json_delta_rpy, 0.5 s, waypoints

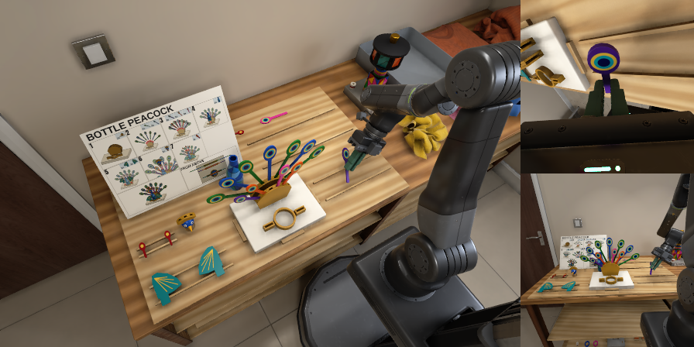R 409 -25 97, -16 54 -83, -22 -83 -50, 9. Base. Camera 62 513 944, 46 -27 -85, -48 -88 2

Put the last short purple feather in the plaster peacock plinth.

{"arm": {"position": {"x": 11.1, "y": 62.3, "z": 40.0}, "rotation": {"roll": 23.1, "pitch": -21.6, "yaw": -26.1}, "grip": 0.00}, "base": {"forward": -0.4, "left": 0.2, "turn_left": 0.0}}
